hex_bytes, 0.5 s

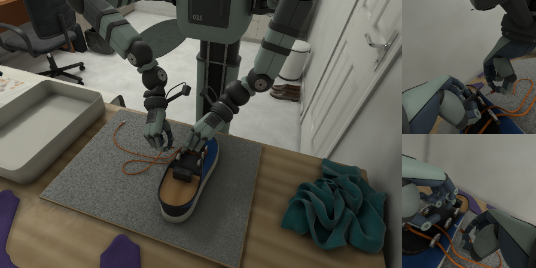R -74 490 426, 39 88 -27, -36 -12 -92, 0, tips 15 30 90, 16 44 92, 5 37 57, -8 35 51. L -20 467 411, -48 84 -23, 38 44 81, 7, tips 14 -25 90, 15 -53 92, 6 -36 62, -8 -34 56. Base. Camera 582, 2 71 71, 100 -3 0

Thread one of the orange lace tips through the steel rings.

8347E183C8067EC804FE88008008008008008008008008008008008007FB812835800800800E8C800800800800800800800800800800800800800800800
